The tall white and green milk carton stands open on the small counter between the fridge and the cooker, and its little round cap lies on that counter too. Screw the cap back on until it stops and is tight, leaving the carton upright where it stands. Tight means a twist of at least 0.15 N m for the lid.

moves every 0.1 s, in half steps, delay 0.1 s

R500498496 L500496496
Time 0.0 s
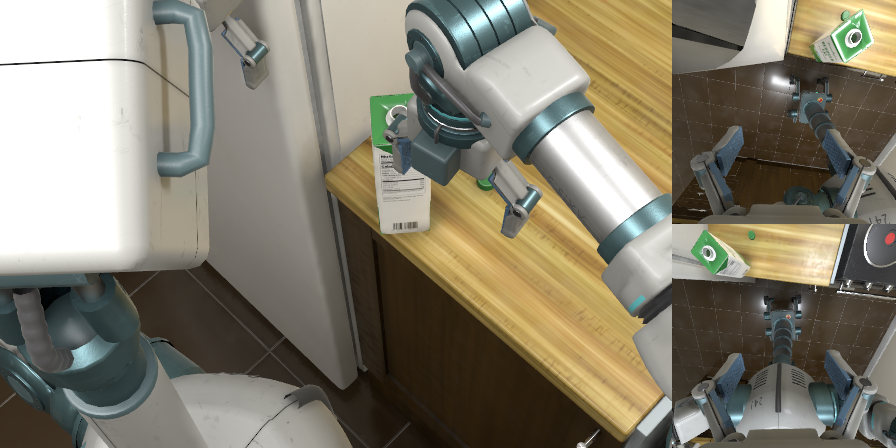C562 R510690358500600501581500441096e551653290 L452709410501600499580499440096e376667387

B500501506
B500503520
B500505537
B500507551
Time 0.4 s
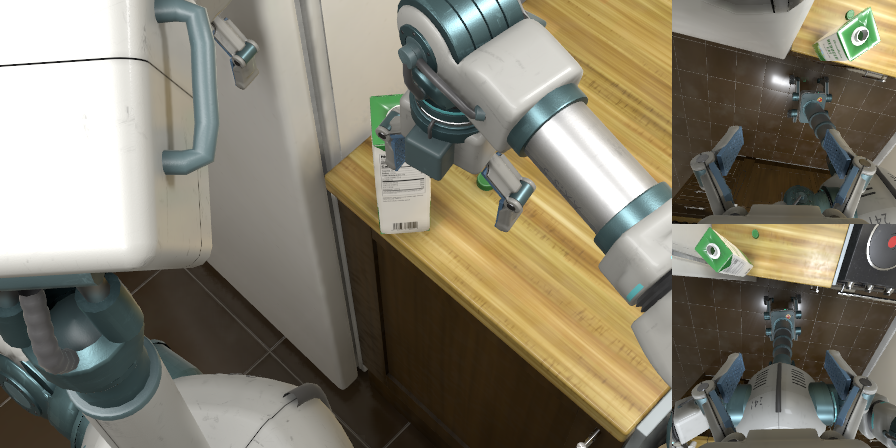C562 R506690361500600501584501446096e550653297 L445709410501600499583499445096e370667383

B499508559
B499508559
B500507552
B500505537
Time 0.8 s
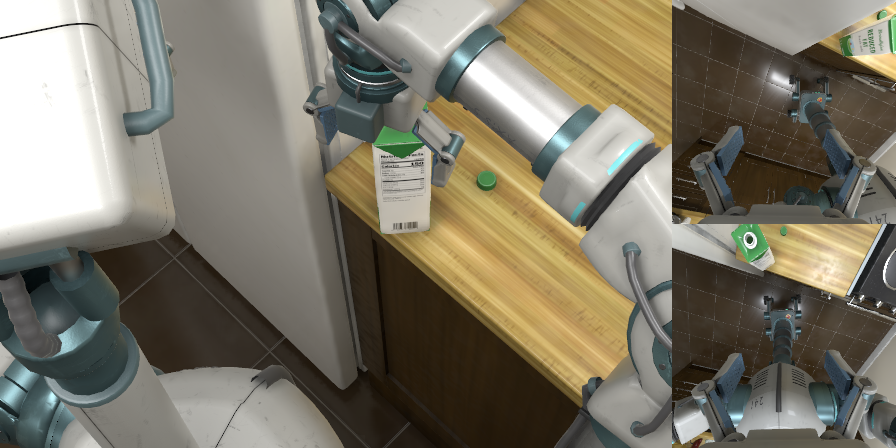C562 R490690370500600500592500461096e546653314 L422709408501600500592499460096e354668369

B500502518
hold
hold
hold
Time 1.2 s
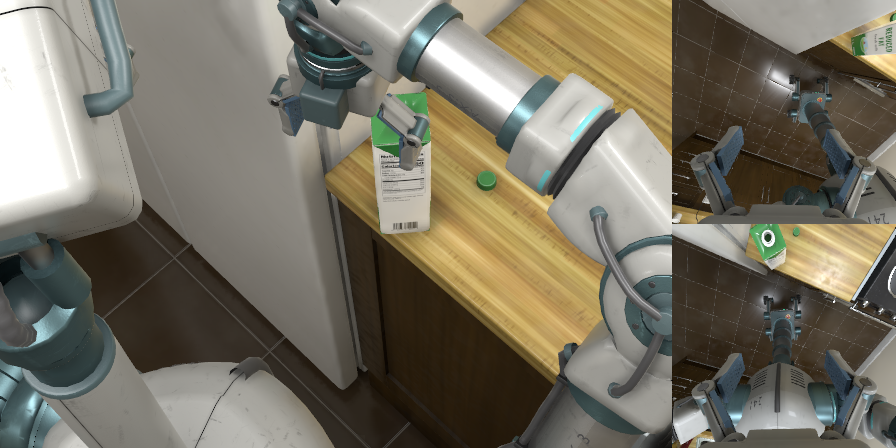C562 R488690371500600500593500463096e546653316 L419709407501600500593499463096e352667365

hold
hold
hold
hold
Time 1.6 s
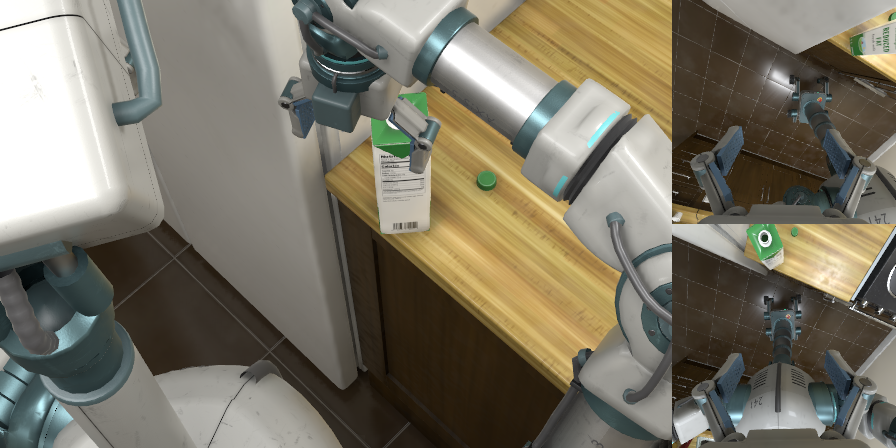C562 R489690371500600500593500463096e545653317 L419709407501600500593499463096e352667366

hold
hold
R516516511500498500494
R532536527500496500488
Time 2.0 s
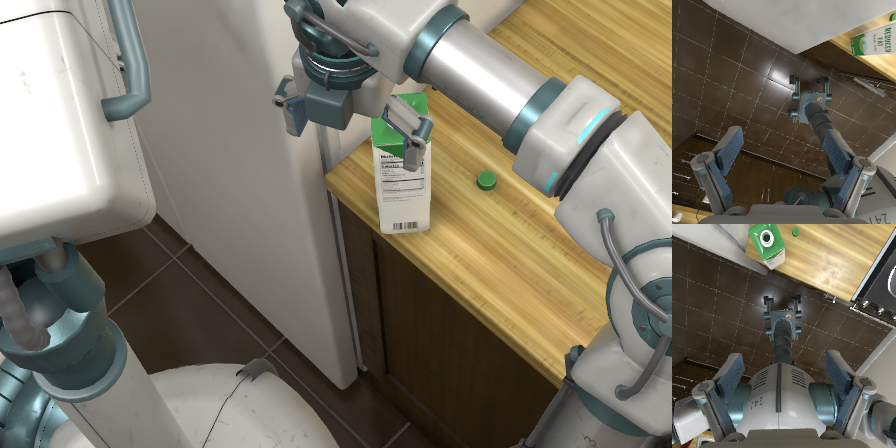C562 R489691372500600500593500464096e546653318 L419709407501600500593499463096e352667366

R546554544500496500500
R555564555500494500491e529532531
R557568557500494500500e526534532
R557568557502494501494e526538534
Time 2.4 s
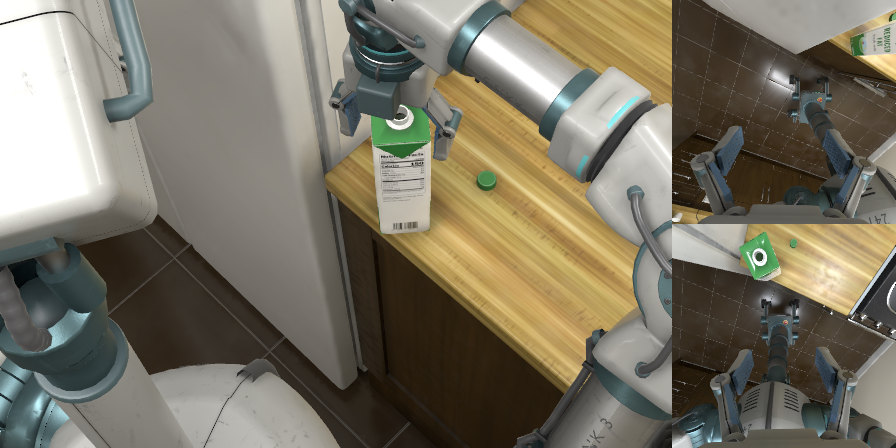C562 R500705384500600500595500468077e552660324 L419709407501600500593499463096e352667366

R555570557502494501500e526542534
R553572556502494501494e521542537
R551574556502494499500e519544536
R549576555502492499494e515544537
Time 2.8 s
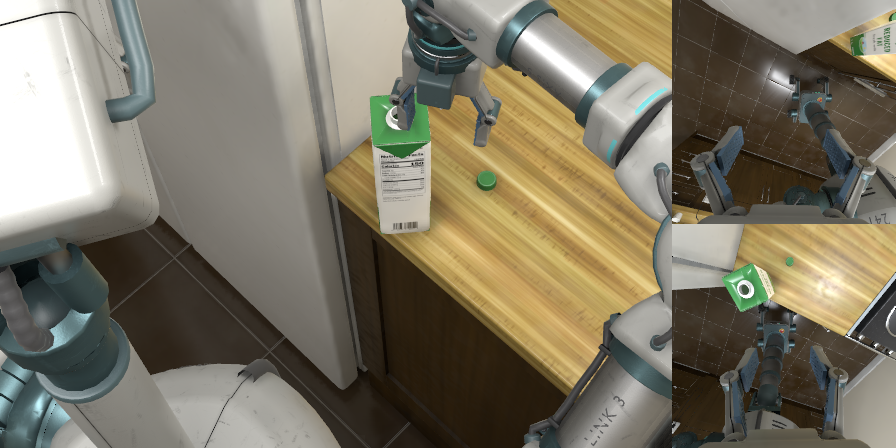C562 R511721397500600500596500472066e558669331 L419709407501600500593499463096e352667366

R547578555502492501500e510546538
R543580553502494501494e508548539
R540584550502494501500e505550541
R536586549502494499494
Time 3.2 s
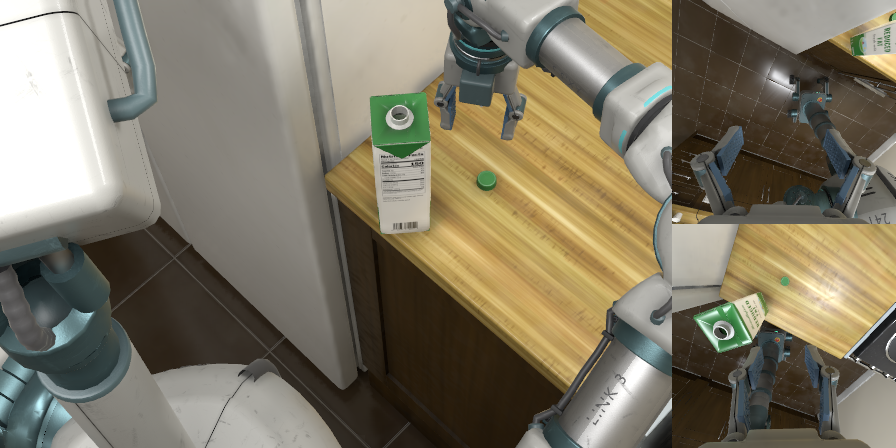C562 R520739410499600500597501477053e560680339 L419709407501600500593499463096e351667365

R530588548502494499500
R527592545502494499500
R520594541502494501500
R514598539502492501500e484558541
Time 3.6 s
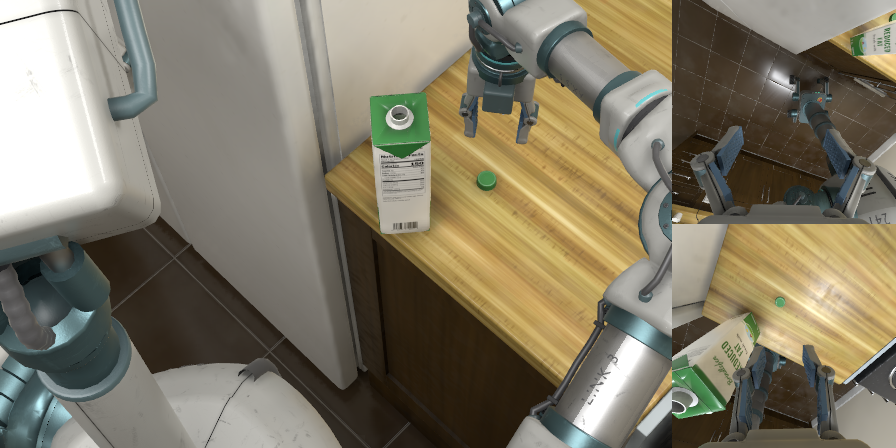C562 R526760420499600499598501482047e560692348 L419709407501600500593499463096e351667365

R507600535502492499500
R500598529502494499497
R494588521502496501500
R489574516502496501500
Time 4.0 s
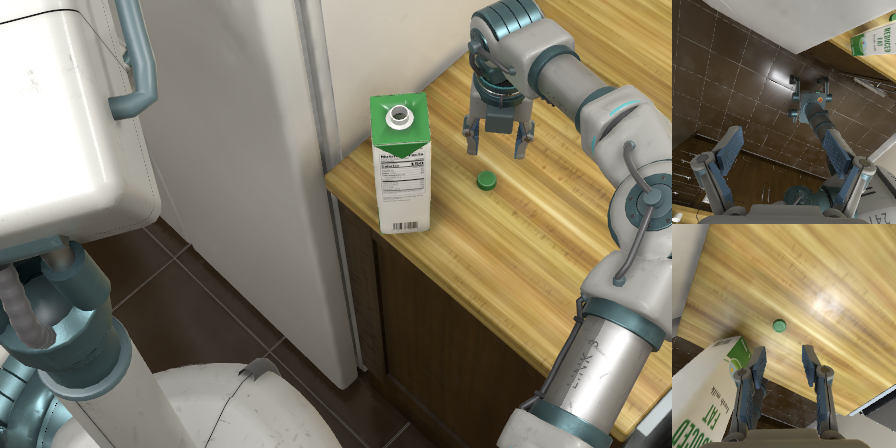C562 R526782427500600499599500486044e556705355 L419709407501600500593499463096e351668365

R491554510502496499500
R493534504
R496514499
R501502498502500501500
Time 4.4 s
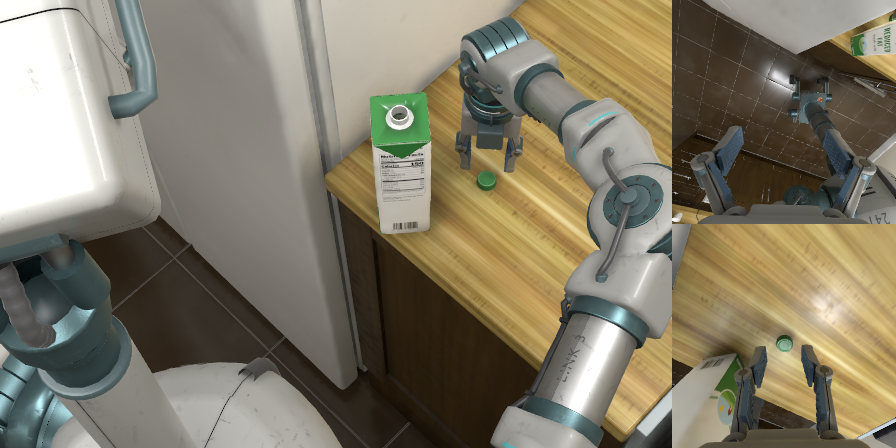C562 R525791429500600500599500488044e554710358 L419709407501600500593499463096e351668365

hold
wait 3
R501496496
R502492494
hold
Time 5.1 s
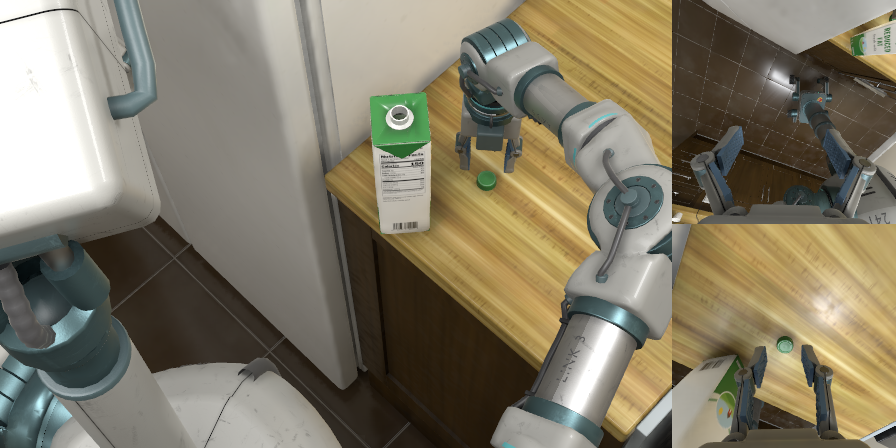C562 R525791429500600500599500488044e554710358 L419709407501600500593499463096e351667365

hold
hold
R500510492500500500497
R501522490500500500496
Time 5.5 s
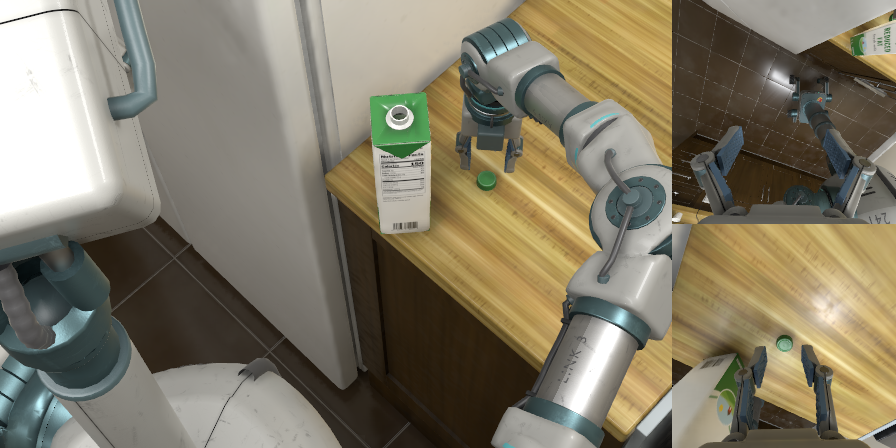C562 R525790429500600500599500488044e554710357 L419709407501600500593499463096e351667365

R503528490
R502526492e494514507
R502520492
R499512496
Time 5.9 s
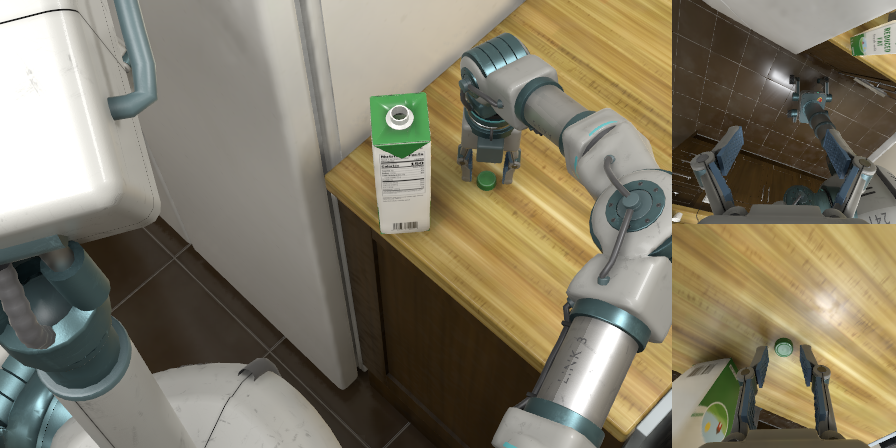C562 R525797427500600500599500488040e554713358 L419709407501600500593499463096e351667365

hold
R501498498500500500497
R503496497500500500460
hold
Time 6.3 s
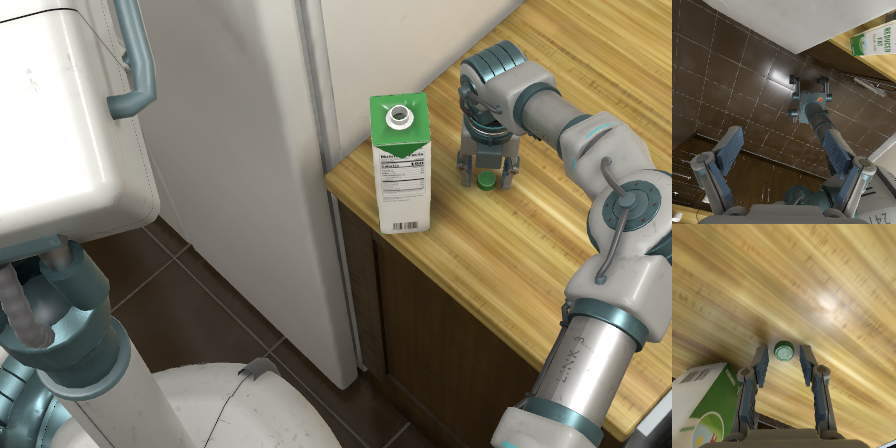C562 R525798427500600500599500488034e554713358 L419709407501600500593499463096e351667365

hold
hold
R501494498500498500500
R501472498500492500500
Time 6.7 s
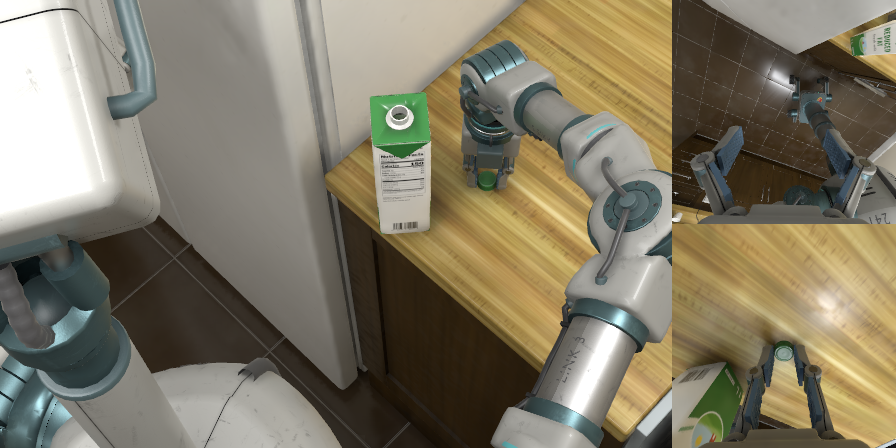C562 R525798427500600500599500488026e554713358 L419709407501600500593499463096e351667365

R501448498502488501500
R501422496501482502500
R499406496499476502500
R499398496498474499500
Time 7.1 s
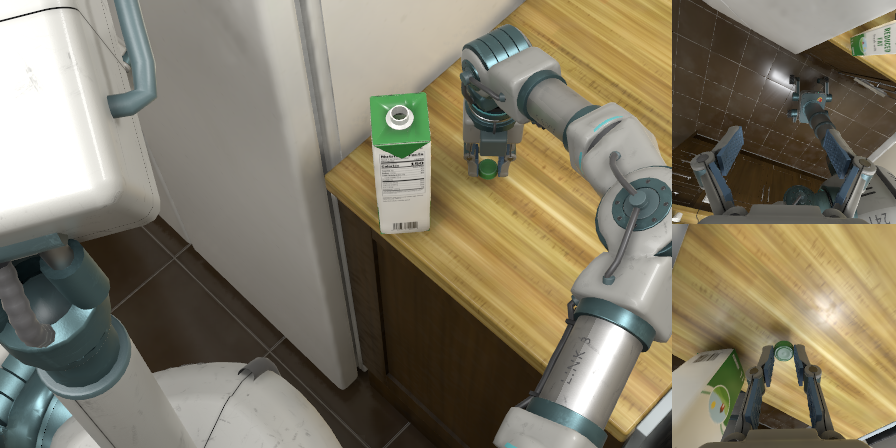C562 R525786427499600501600501500026e556706355 L419709407501600500593499463096e351667365

R497398497498474499500e489456493
R493400496500474500500e488456492
R489400495500474500500e485460494
R484400491498474499500e483464495
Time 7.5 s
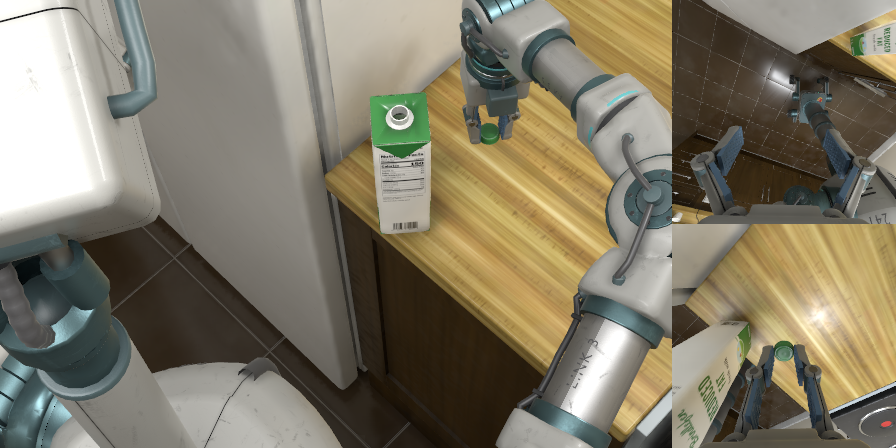C562 R524764427500600500598500519025e555696353 L419709407501600499593499463096e351668365

R478402488498474499500e480464497
R465408484500474500500e482476499
R453414481500474500500e490506508
R442430478500474500500e487518517
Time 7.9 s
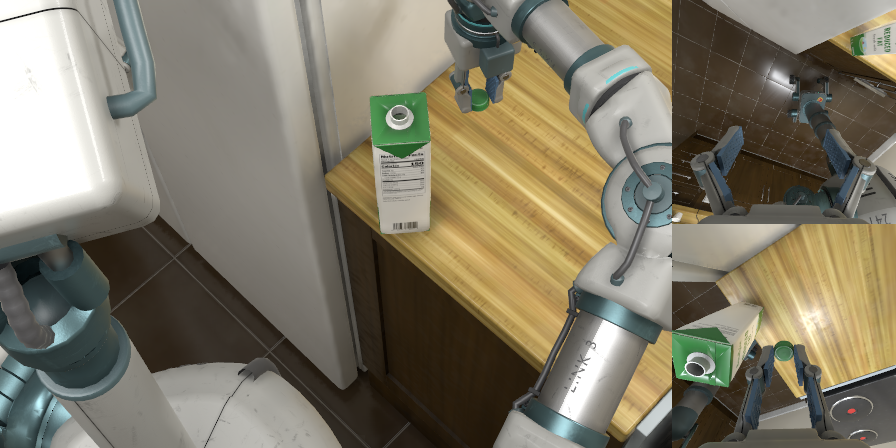C562 R517743424500600500592500539025e553691352 L419709407501600500593499463096e351667365

R434450476498476501500e478512519
R435472474498480499500e475504516
R442486476500484500500
R454496479499488502500
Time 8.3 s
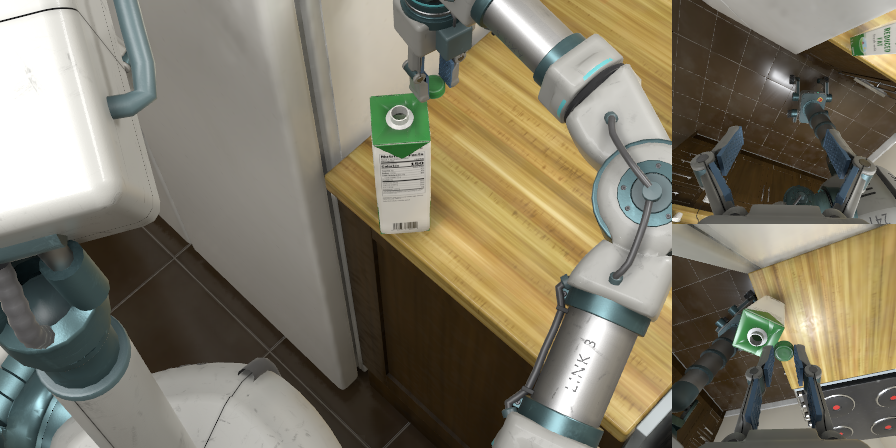C562 R504734420500600500584500553025e549691354 L419709407501600500593499463096e351667366

R467498485499490502500
R478500490
R488498492500496500500
hold
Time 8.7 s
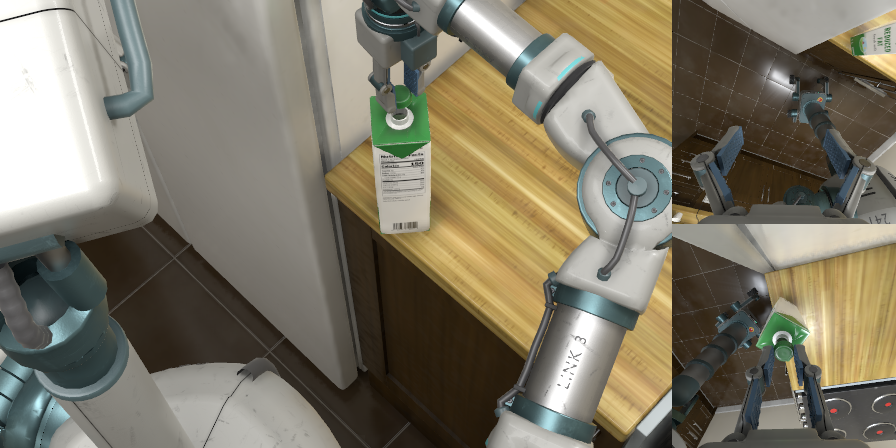C562 R497734417500600499581501559025e547691355 L419709407501600500593499463096e352667366

hold
hold
R501498496
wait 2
R504508495
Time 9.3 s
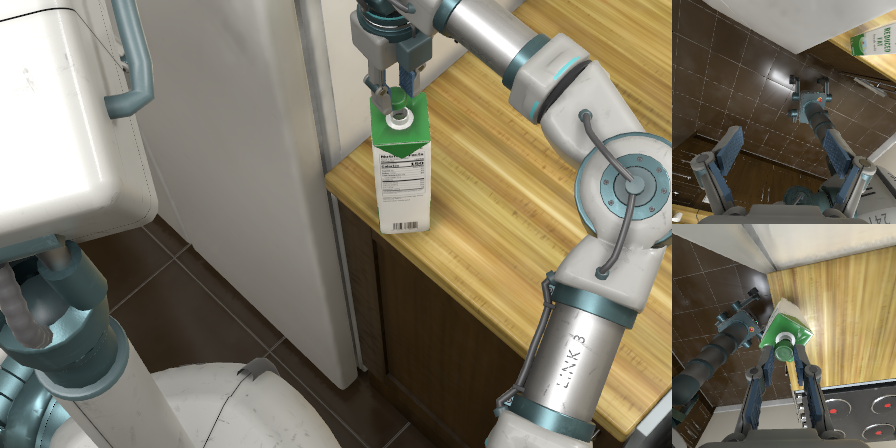C562 R496734417500600499581500559025e547691355 L419709407501600500593499463096e352667365

R506520493
R508522494
R505516495
R501508496
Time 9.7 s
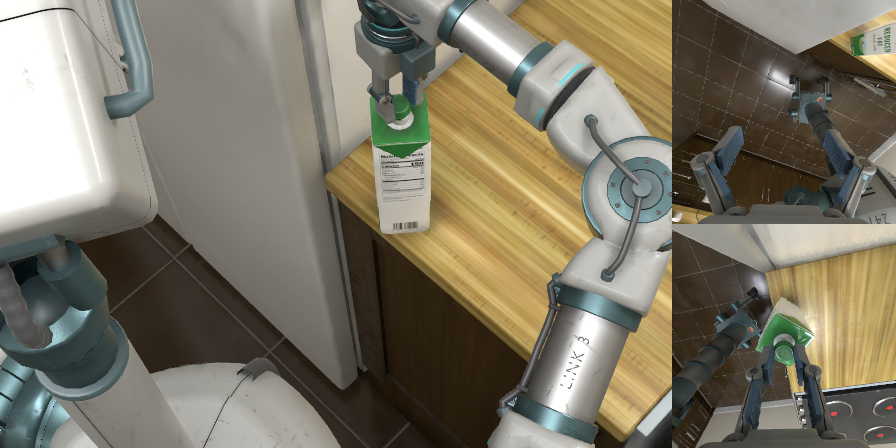C562 R497739417500600499581501559025e549693355 L419709407501600500593499463096e352667365

hold
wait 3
R503498497
R503500497
R501504496
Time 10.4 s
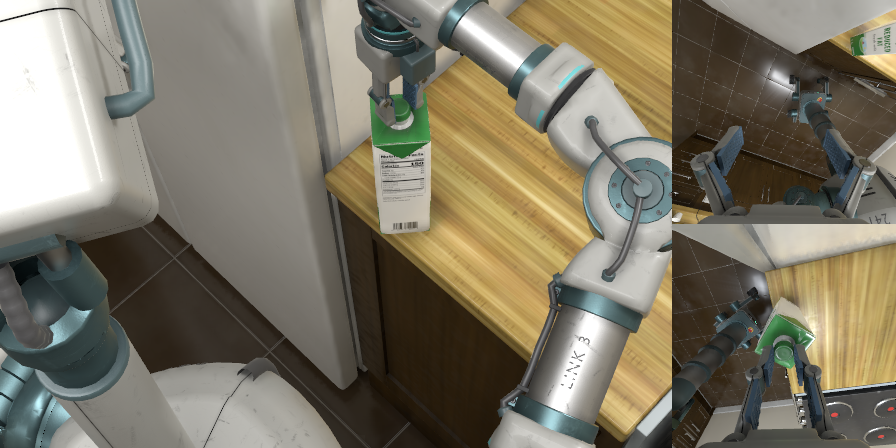C562 R497740417500600499581500559025e549694355 L419709407501600500593499463096e352667365

R501506496
hold
R501500496
R501498496
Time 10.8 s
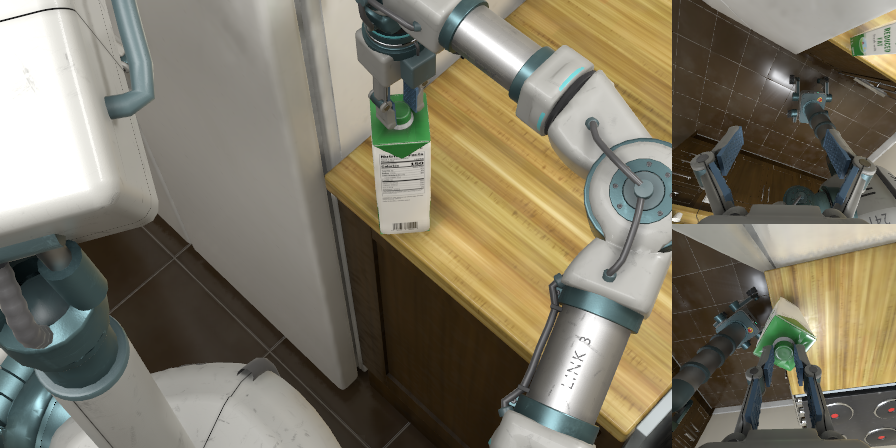C562 R497741417500600500581500559025e549694355 L419709407501600500593499463096e352667365

hold
hold
R501498496499500502500
R501500496499514502500
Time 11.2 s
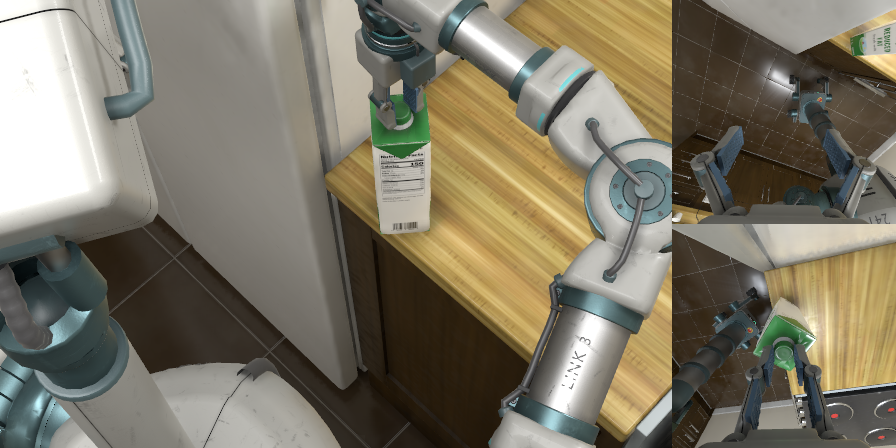C562 R497741417500600500581500559025e549694355 L419709407501600500593499463096e352667365

R502506499499538502500
R501512498500564500500
R502516499500586500500
R502520499500598500500
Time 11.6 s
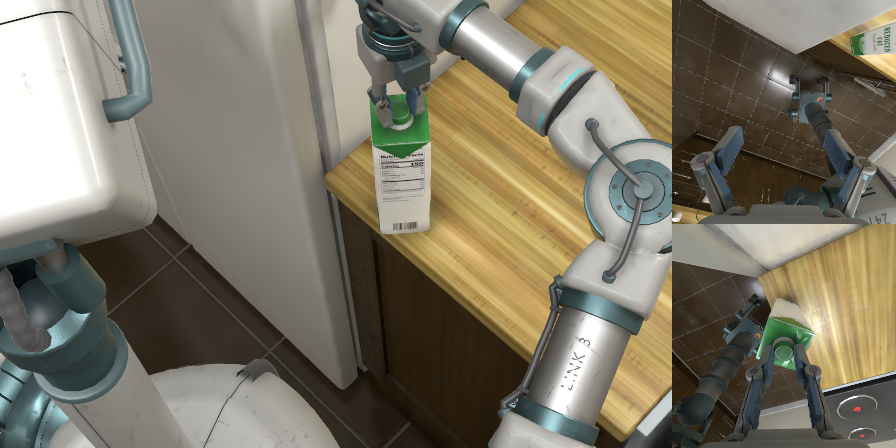C562 R497741416500600500596500528025e549693355 L419709407501600500593499463096e352667366

R502522501498600499500
R504524501498600499500
R504524501498602499500
R504524499498602499500
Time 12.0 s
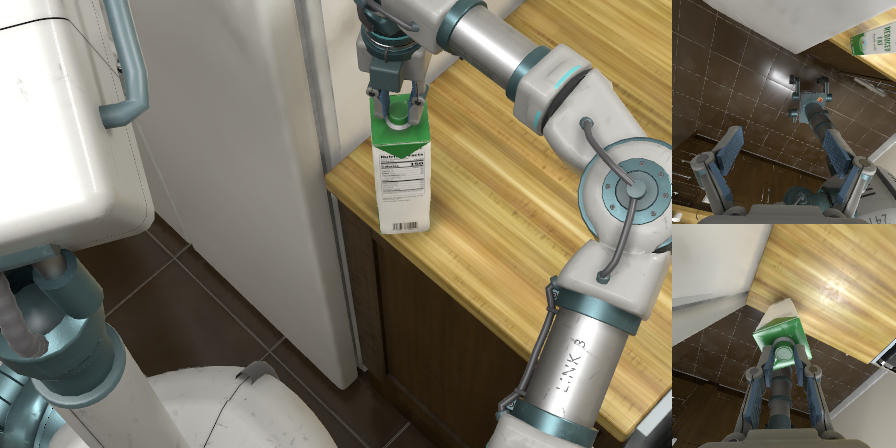C562 R497741416499600500590501455025e548691355 L419709407501600500593499463096e352667366

R504524499498602499500
R504524499498602499500
R504524499498602499500
R505524497498600499500
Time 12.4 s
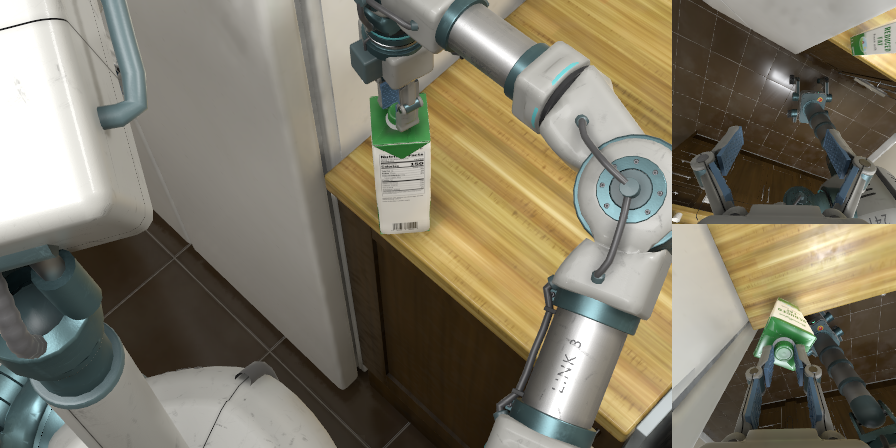C562 R497741417499600500534500406025e547688354 L419709407501600500593499463096e352667366

R505524497498600499500
R503524497498602499500
R503524497498602499500
R503524497498602499500
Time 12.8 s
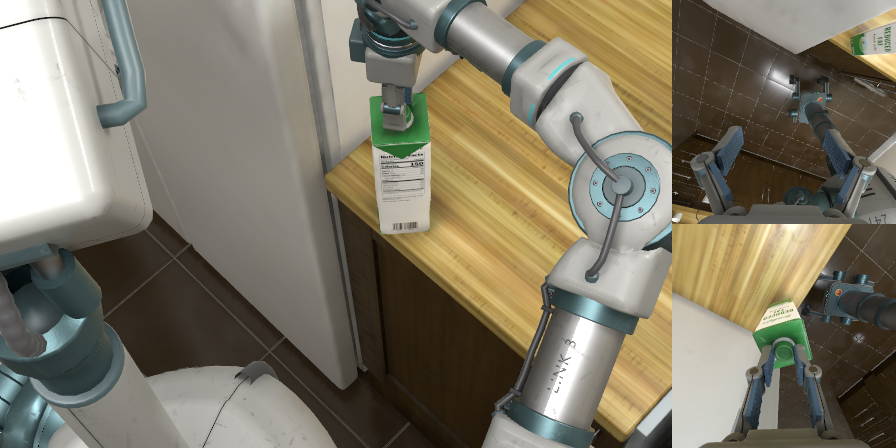C562 R496741417499600501461500408025e546684352 L419709407501600500593499463096e352667366

R503524497498602499500
R503524497498602499500
R503524497496600499500
R503524497496598499500
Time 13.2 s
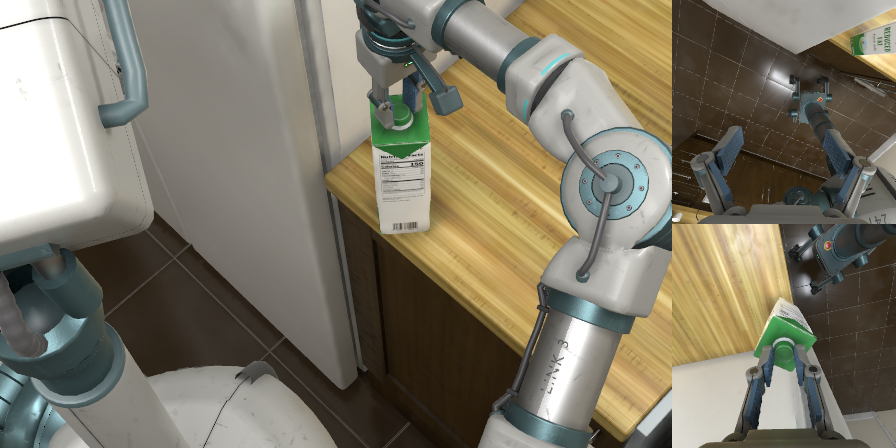C562 R497742417499600501408499460025e543680351 L419709407501600500593499463096e352667366

R503524497498596499500
R503522497498590499500
R503524497498582501500
R503524497498572501500
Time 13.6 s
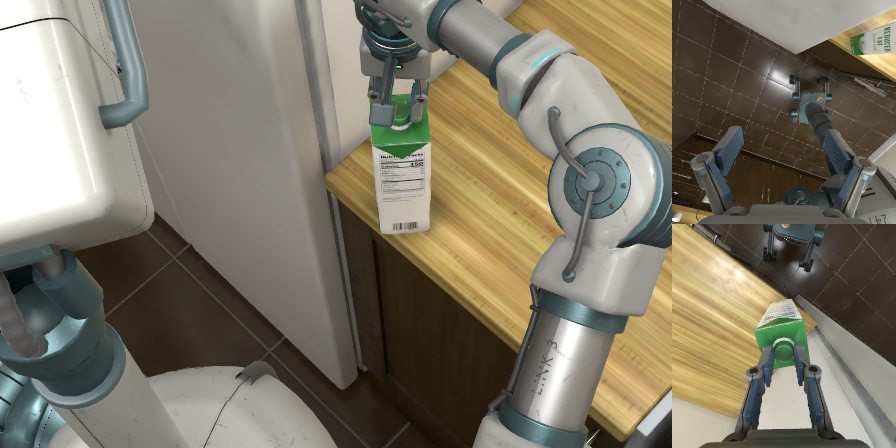C562 R497742417499600501404499528025e541677349 L419709407501600500593499463096e352667366

R503524497498562501500
R503524497498552501500
R503524497498542501500
R503524497498536501500
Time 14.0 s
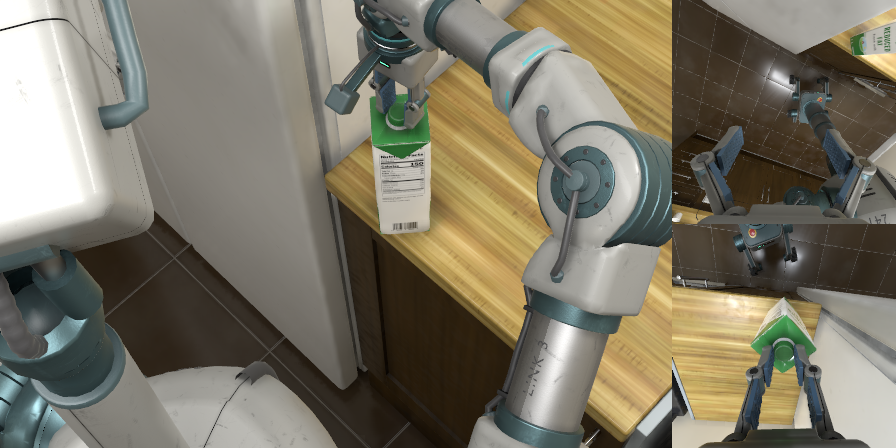C562 R497742417499600501424498565025e539674349 L419709407501600500593499463096e352667366

R501524496498534499500
R501524496496526499500
R502524499496516499500
R503524497498510499500
